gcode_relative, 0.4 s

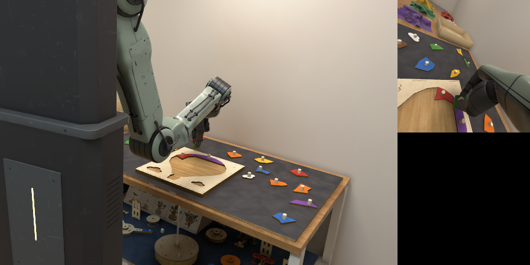R 621 -16 84, 1 0 -100, 78 63 1, 0, tips 20 43 148, 22 70 149, 8 53 79, -13 50 70. Base. Camera -655 -477 579, 89 32 -32, 36 -93 8

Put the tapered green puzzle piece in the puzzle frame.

G91 G1 X-44.3 Y-91.1 Z-3.4 A0.1 B0.2 C7.7 S0.0
